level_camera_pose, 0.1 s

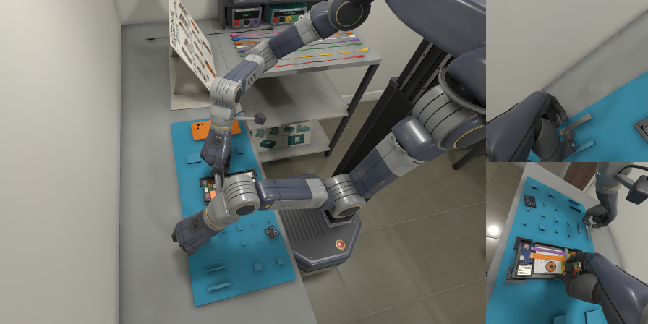R -27 681 459, 4 99 15, -27 16 -95, 0, tips 33 78 94, 29 109 121, 5 40 64, -10 37 59, -22 38 55. L -91 690 233, 0 100 0, 95 0 30, 4, tips 18 -33 106, 18 -61 108, 6 -44 74, -10 -40 67, -21 -39 60. Base. Camera 1518, 4 82 57, 100 -5 0
R493670365504599515473516405000t500500500i500500500m500500500r500500500l500500500 L477672308500600500595500530004t500500500i500500500m500500500r500500500l500500500 B500500500

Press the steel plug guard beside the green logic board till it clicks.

R494676365505598518473519406000i500501500m500499500l500500501 L477673308500600500595500530004i500501501l501500500
